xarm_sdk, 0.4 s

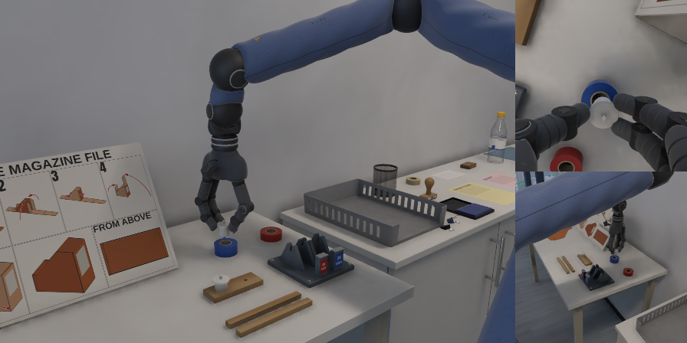R 807 57 79, 3 1 -100, 94 33 3, 23, tips 0 -23 176, 15 23 178, -15 22 178. Camera -73 678 513, 74 -61 -28, -64 -77 -1
arm.set_servo_cartesian([807.4, 56.6, 79.3, 178.3, -0.2, 109.4])
arm.set_gripper_position(130)
arm.move_thumb(0.0, -23.3, 175.9)
arm.move_index(15.2, 22.6, 177.7)
arm.move_middle(-15.2, 22.4, 177.6)

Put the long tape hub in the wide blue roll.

arm.set_servo_cartesian([806.2, 54.4, 70.5, 178.3, -0.2, 109.4])
arm.set_gripper_position(47)
arm.move_thumb(0.0, -11.6, 171.7)
arm.move_index(15.2, 12.6, 174.7)
arm.move_middle(-15.2, 12.5, 174.6)
